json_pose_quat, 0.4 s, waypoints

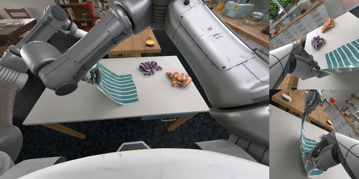R 461 183 1060, 0 -1 -100, 91 -41 0, 0, tips 18 49 133, 26 61 135, 6 58 134, -11 54 131. L 717 218 1073, 0 -1 -100, -34 94 0, 0, tips 17 -44 135, 26 -56 136, 6 -53 136, -12 -51 131. Base. Camera 131 -4 1412, 60 -5 -80, -9 -100 0
{"right": {"position": [0.461, 0.183, 1.060], "rotation": [0.002, 0.838, 0.545, -0.004], "gripper": 0.000, "thumb": [0.018, 0.049, 0.133], "index": [0.026, 0.061, 0.135], "middle": [0.006, 0.058, 0.134], "ring": [-0.011, 0.054, 0.131]}, "left": {"position": [0.717, 0.218, 1.073], "rotation": [0.003, 0.173, -0.985, 0.003], "gripper": 0.000, "thumb": [0.017, -0.044, 0.135], "index": [0.026, -0.056, 0.136], "middle": [0.006, -0.053, 0.136], "ring": [-0.012, -0.051, 0.131]}, "base": [0.000, 0.000, 0.000]}

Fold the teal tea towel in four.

{"right": {"position": [0.458, 0.211, 1.045], "rotation": [0.000, 0.838, 0.546, -0.001], "thumb": [0.019, 0.060, 0.128], "index": [0.024, 0.051, 0.132], "middle": [0.006, 0.055, 0.133]}, "left": {"position": [0.713, 0.248, 1.058], "rotation": [0.004, 0.173, -0.985, 0.002], "thumb": [0.020, -0.065, 0.127], "index": [0.022, -0.042, 0.130], "middle": [0.006, -0.046, 0.132], "ring": [-0.012, -0.052, 0.131]}}
